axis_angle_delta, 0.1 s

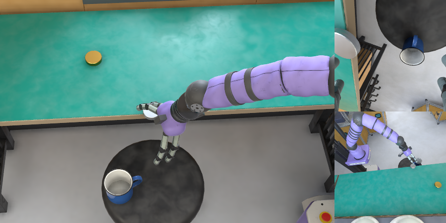R 694 -179 809, 44 -13 -89, -25 93 -26, 126, tips 18 -78 144, 18 79 143, -18 79 143, -18 -79 143. Camera 724 473 1966, -5 -53 -85, -100 7 2

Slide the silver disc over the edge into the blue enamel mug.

position: 0.1 -0.5 -0.3; rotation: -0.97 -0.20 -0.12 8.4; gripper: 12.5; thumb: 0.0 0.7 0.3; index: 0.0 -1.1 0.3; middle: 0.0 -1.1 0.3; ring: 0.0 1.1 0.3
